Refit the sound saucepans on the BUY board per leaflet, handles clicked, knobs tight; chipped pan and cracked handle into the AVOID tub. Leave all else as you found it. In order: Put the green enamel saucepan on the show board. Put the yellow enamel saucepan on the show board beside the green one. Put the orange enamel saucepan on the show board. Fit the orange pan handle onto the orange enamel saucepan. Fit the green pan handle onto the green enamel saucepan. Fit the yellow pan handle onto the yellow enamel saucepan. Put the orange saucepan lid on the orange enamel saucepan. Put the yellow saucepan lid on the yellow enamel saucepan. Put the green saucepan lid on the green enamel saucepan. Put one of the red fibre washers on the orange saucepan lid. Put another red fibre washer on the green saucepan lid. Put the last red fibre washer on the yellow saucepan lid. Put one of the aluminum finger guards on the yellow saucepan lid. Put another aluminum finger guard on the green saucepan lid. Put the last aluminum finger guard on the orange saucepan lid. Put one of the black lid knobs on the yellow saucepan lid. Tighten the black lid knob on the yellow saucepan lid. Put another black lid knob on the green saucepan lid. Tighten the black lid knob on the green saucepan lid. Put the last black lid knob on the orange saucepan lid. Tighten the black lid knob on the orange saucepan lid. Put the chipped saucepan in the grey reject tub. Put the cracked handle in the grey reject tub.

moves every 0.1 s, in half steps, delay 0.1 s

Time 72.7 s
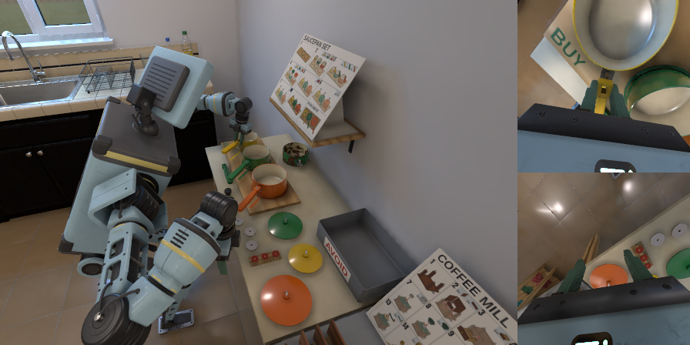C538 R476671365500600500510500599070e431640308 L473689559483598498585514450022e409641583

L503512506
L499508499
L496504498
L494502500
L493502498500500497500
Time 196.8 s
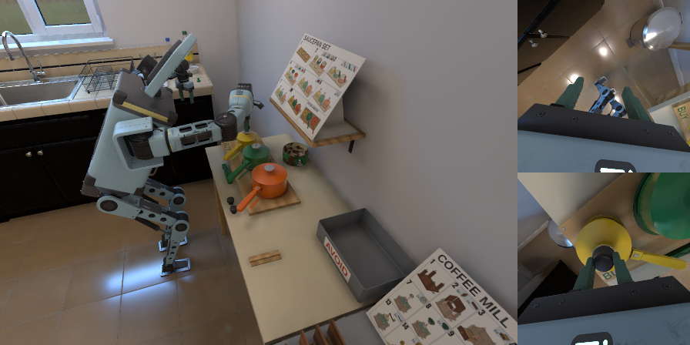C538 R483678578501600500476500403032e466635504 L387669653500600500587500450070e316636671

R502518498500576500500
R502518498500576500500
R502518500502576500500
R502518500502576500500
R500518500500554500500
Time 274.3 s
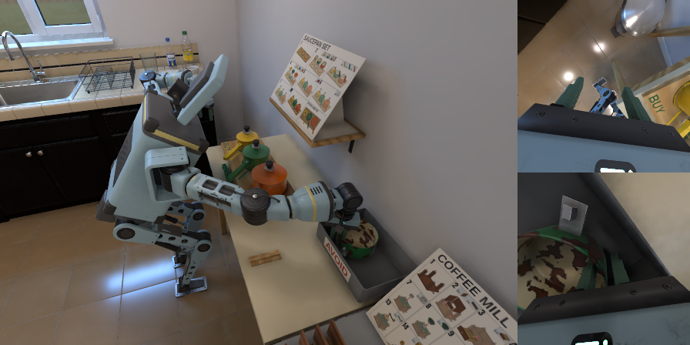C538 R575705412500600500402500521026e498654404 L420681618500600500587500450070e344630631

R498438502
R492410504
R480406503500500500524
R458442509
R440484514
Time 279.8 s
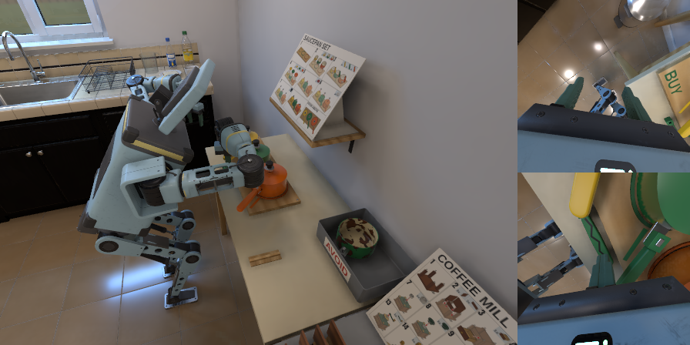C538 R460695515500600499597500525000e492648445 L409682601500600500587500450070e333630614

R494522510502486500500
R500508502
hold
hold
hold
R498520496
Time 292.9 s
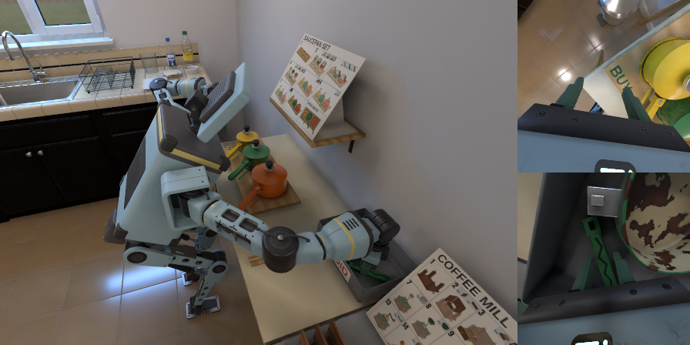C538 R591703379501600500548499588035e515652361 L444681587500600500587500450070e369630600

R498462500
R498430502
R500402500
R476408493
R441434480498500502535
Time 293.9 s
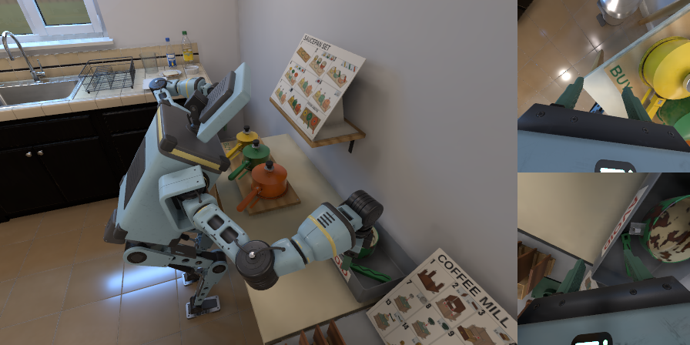C538 R565678371500600500548500588070e498646343 L444681587500600500587500450070e369630600

hold
hold
R500500500500500502500
hold
hold
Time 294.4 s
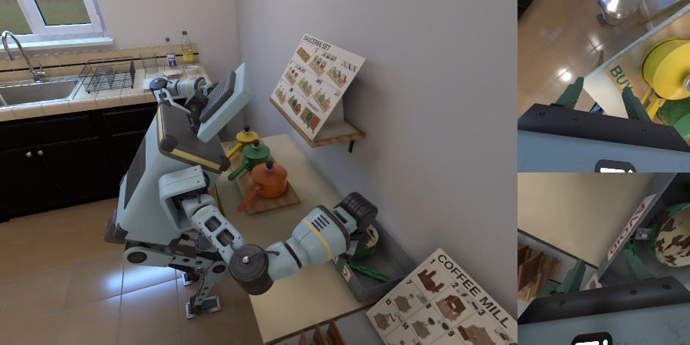C538 R564678371499600500548501588070e497647342 L444681587500600500587500450070e369630600

hold
hold
hold
hold
hold
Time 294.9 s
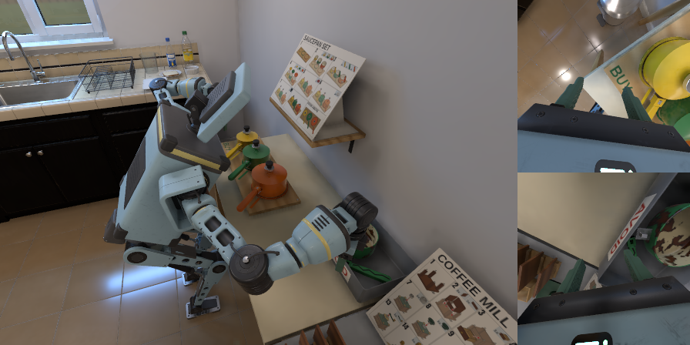C538 R564678371499600500548501588070e497647342 L444681587500600500587500450070e369630600

hold
hold
hold
hold
hold
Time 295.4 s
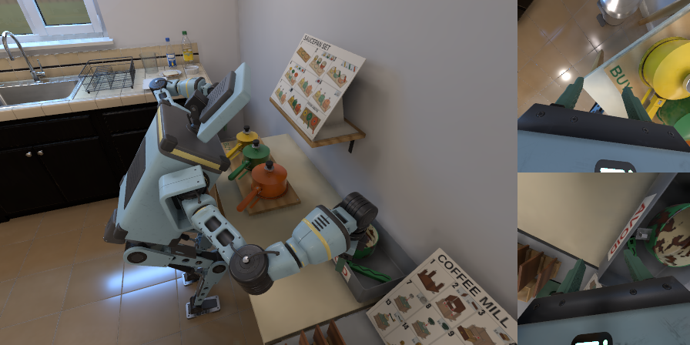C538 R564678371499600500548501588070e497647342 L444681587500600500587500450070e369630600

done
